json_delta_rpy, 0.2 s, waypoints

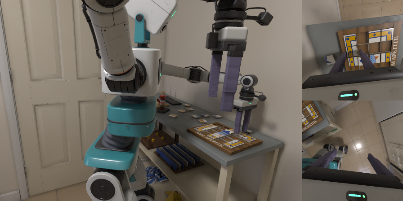R 312 -311 318, 0 0 -100, 0 -100 0, 128. L 576 158 45, 0 0 -100, -81 -59 0, 54. Base. Camera 177 -799 433, -8 96 -26, 100 9 4

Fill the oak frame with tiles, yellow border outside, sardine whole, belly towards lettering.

{"right": {"position": {"x": -0.2, "y": 0.2, "z": 0.1}}, "left": {"position": {"x": -29.2, "y": 5.8, "z": 8.2}, "rotation": {"roll": 0.0, "pitch": 0.1, "yaw": 0.1}}}
